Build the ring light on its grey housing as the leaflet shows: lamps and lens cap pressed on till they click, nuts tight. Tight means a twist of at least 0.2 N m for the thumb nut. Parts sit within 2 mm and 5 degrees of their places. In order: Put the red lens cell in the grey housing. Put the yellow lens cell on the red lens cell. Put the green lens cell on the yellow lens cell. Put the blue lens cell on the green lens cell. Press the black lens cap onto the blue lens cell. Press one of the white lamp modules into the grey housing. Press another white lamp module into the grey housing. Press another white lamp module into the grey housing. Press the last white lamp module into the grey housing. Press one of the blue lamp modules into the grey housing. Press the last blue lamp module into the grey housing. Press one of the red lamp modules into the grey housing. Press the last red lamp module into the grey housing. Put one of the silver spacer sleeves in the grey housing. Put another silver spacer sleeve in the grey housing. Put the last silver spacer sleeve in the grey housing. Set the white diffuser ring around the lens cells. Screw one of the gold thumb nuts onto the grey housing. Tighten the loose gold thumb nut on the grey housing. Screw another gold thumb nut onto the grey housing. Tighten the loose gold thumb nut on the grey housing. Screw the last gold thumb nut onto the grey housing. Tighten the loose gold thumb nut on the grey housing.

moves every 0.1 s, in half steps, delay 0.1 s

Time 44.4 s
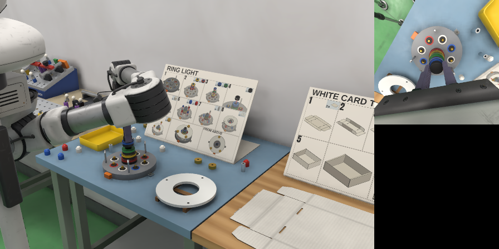C523 R448643559500600500473500596029e475578473

R498516501
R500516500
R500516500
R500514500
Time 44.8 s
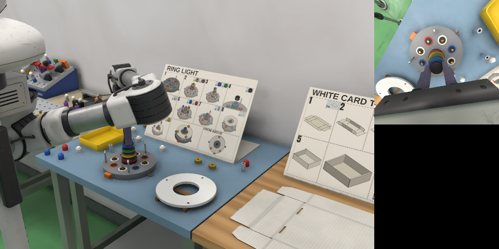C523 R448646559500600500473500596029e475580473

R500518500
hold
hold
hold
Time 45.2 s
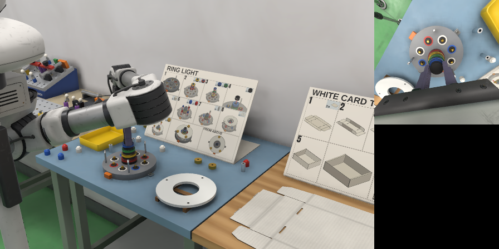C523 R448646559501600500473500596029e475580474

R500504500
R500496500
R500494500
hold
hold
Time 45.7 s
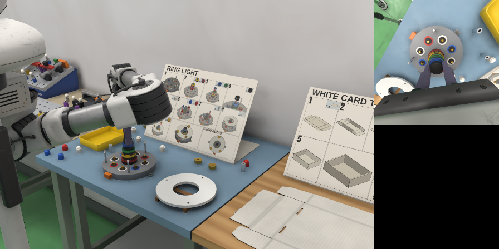C523 R448645559500600500473500596029e475580473

hold
R502504499
R502508499
R500506500
hold
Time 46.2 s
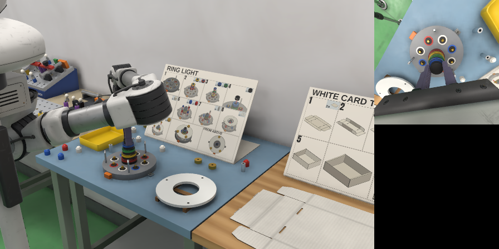C523 R448646559500600500473500596029e475580473

hold
R500502500501500502510
R500502500501500502509
hold
hold
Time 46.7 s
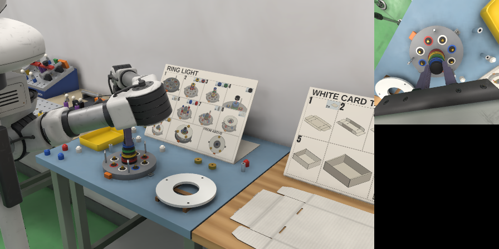C523 R448646559500600501473499596029e475580473

hold
hold
hold
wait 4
R500484500
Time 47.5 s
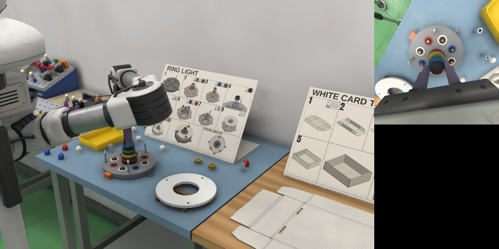C523 R448646559500600500473500596038e475580473

R496466501
R479448513
R457446526
R434476540
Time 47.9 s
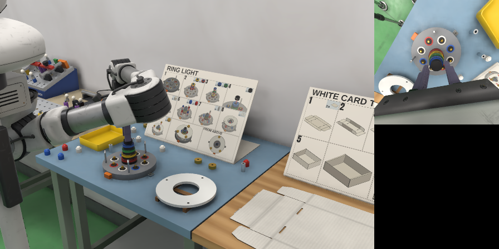C523 R447640560500600501473499596038e474577474

R420512548
R414534553
R414538553
R412540551
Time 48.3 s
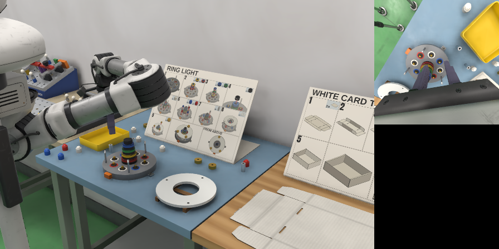C523 R431640569500600500473500596038e474574490

R412540551
R412540551
R415540552
R420544548
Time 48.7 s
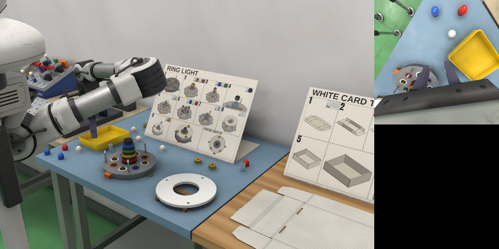C523 R413648580500600500473500596038e470575512

R429548543
R449546530
R472538516
R491522508
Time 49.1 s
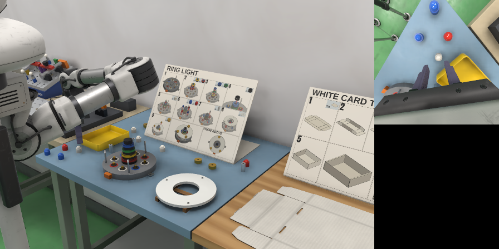C523 R399658589500600500473500596038e464580530

hold
R500500500498500501500
hold
hold
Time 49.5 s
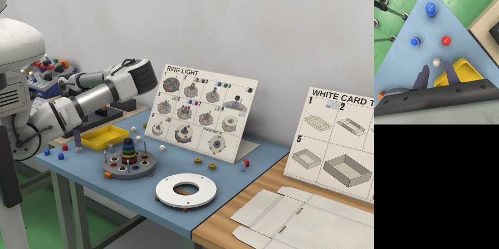C523 R397661590500600500473500596038e463581532

R500512500
R497524500
R497530500
R500528500
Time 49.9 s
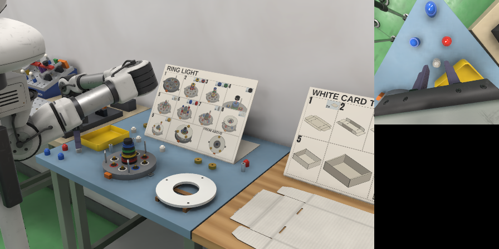C523 R397663590500600500473500596038e463583532

R500520500
R500512500
hold
hold
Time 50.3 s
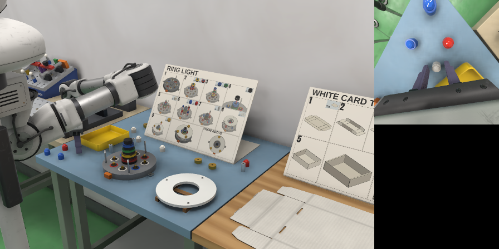C523 R397667590500600500473500596038e463585533

R500500500500500500462
hold
hold
hold
hold
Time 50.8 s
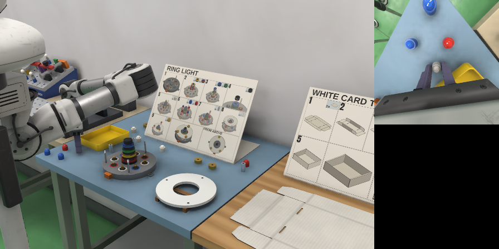C523 R397667590500600500473500596020e463585533

hold
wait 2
R505484496
R513468491
R536460474
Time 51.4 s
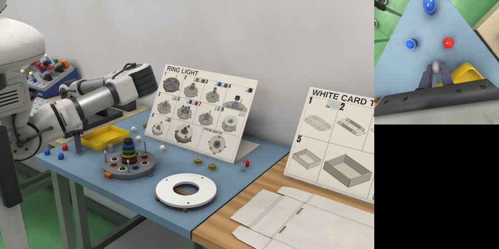C523 R397666590500600499473500596020e463584533

R560462456
R579468445500500500500
R586474440
R587480439
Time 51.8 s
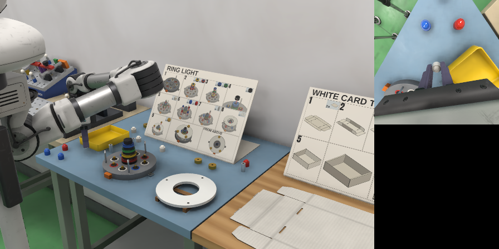C523 R408659582500600500473500596020e469579519

R587482439
R584486441
R578494444
R557508459
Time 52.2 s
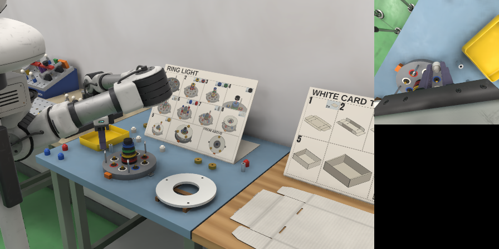C523 R426655569499600500473500596020e475578495

R535520476
R513516491
hold
R500500500
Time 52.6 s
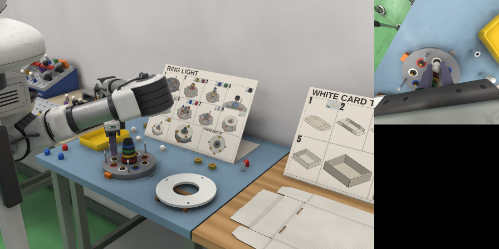C523 R435657563499600500473500596020e476579485

hold
R500502500
R500506500
R500512500
R500514500
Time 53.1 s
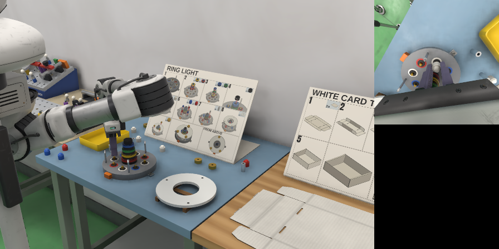C523 R435658563500600500473500596020e476580485

R500516500
R500516500
R500518500
R500520500500500500500
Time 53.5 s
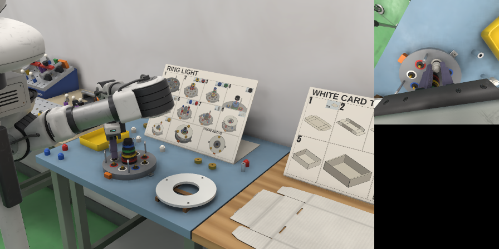C523 R435660563500600500473500596020e476581486

R500520500
R500516500
hold
hold
R500506500
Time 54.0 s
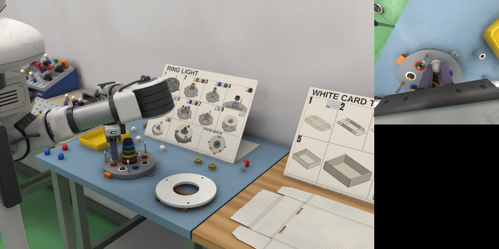C523 R435662563500600500473500596020e476582486

R500500500
R500498500
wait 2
R500498500500500500510
R500498500500500500509
hold
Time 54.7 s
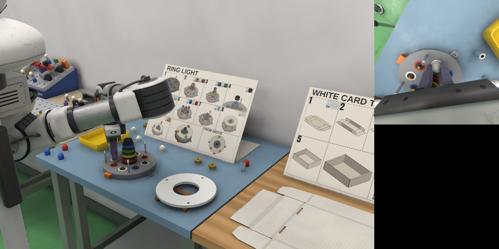C523 R435662563500600500473500596020e476581486

hold
hold
hold
hold
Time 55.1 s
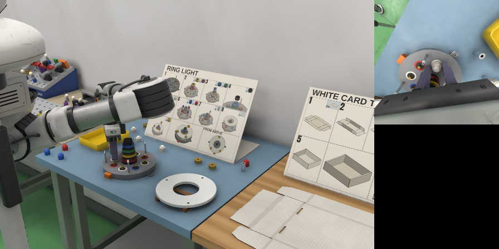C523 R435661563500600500473500596029e476581486

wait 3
R500484500
R503466503500500500510
R507448520
R515444542
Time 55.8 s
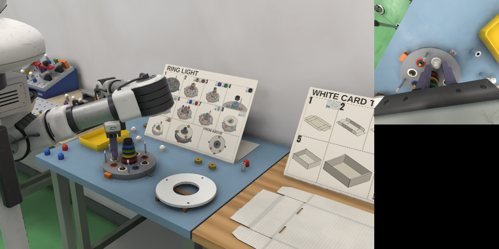C523 R435657563500600500473500596029e476580485

R523462570
R530488590
R531508600
R532514602
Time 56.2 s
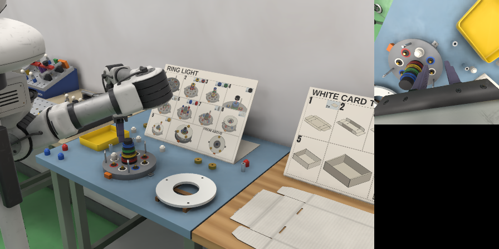C523 R440650579500600500473500596039e475578494

R532516599
R532518599
R531524595
R529530586
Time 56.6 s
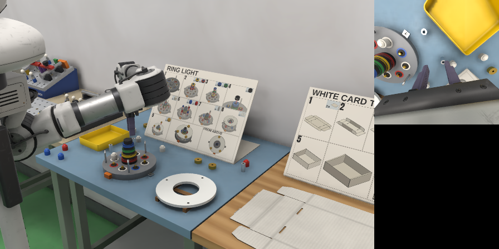C523 R447654599500600499473500596039e473583512

R521534561
R511532535
R506520513
R503508503
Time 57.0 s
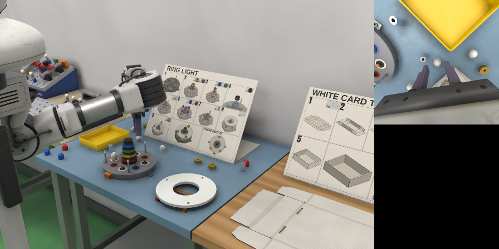C523 R451660610500600500473500596039e470588523

R500502500
hold
R500502500
R500512500
R500524500
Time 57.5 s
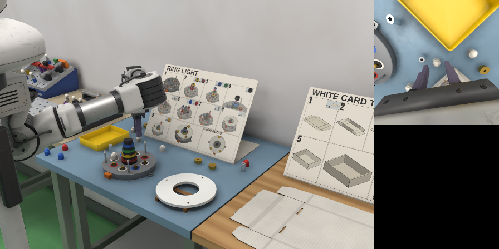C523 R451660610500600500473500596039e470589523

R500532500
R500530500
R500520500
R500512500
